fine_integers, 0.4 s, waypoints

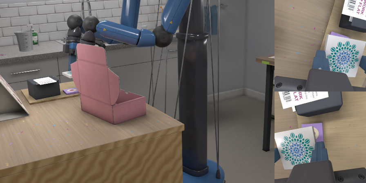R 509 -195 111, 25 11 -96, -11 -98 -14, 0. L 522 -76 113, 22 -17 -96, -11 -98 15, 0. Base. Camera 1306 1354 484, -58 -76 -28, -78 62 -5
50923,-19509,11136,-29869,1928,-3724,0,52235,-7567,11274,29562,-1325,3471,0,0,0,0

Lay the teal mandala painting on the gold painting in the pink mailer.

52216,-9728,11164,-29719,1414,-3706,0,53143,1748,11264,29509,-834,3551,0,6,-2,2
